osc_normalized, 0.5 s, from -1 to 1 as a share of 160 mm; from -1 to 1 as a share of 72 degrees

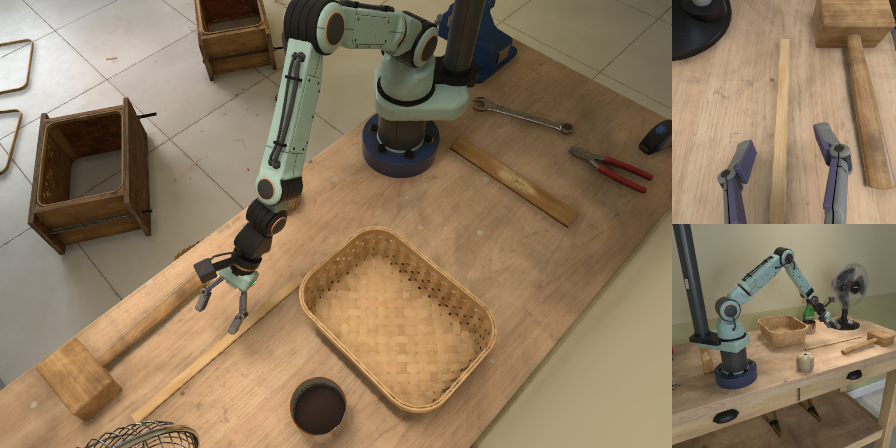R 444 -322 103, 46 -47 -76, -50 -84 21, 54. Camera 752 -95 854, -54 -4 -84, -2 100 -4

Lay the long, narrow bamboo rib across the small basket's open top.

[0.095, -0.082, -0.123, 0.092, -0.091, -0.138, -0.11]
